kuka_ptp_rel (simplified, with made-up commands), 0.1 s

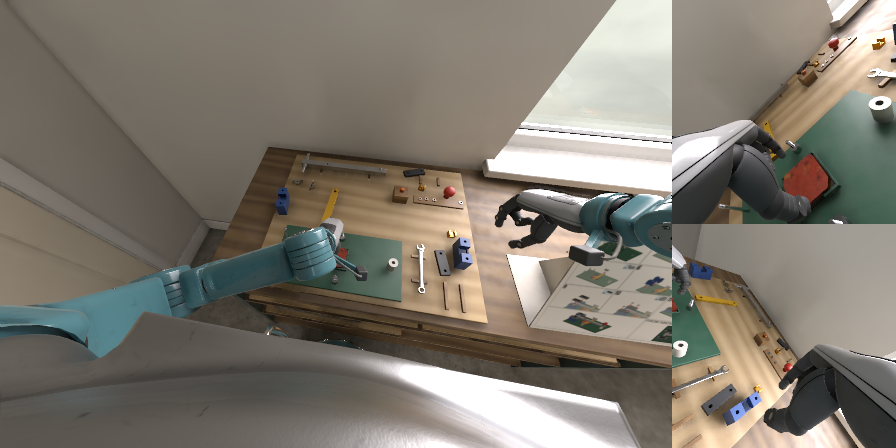R joints 16 65 -10 134 57 -73 25, 411 -290 199, 0 0 -100, 94 35 0, 19, tips 15 23 124, 15 71 126, 7 43 74. L joints 29 21 -62 125 -4 -100 64, 374 61 75, 0 1 -100, -100 0 0, 41, tips 15 -8 124, 15 -85 125, 6 -43 74. Torso joints 326. Base. Camera 130 12 587, 53 9 -85, 17 -99 0

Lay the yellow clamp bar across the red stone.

R: GRIP(19.3)
L: PTP_REL {A1 0.76, A2 0.07, A3 -0.27, A4 0.42, A5 0.61, A6 -0.71, A7 0.37}
L: GRIP(40.8)
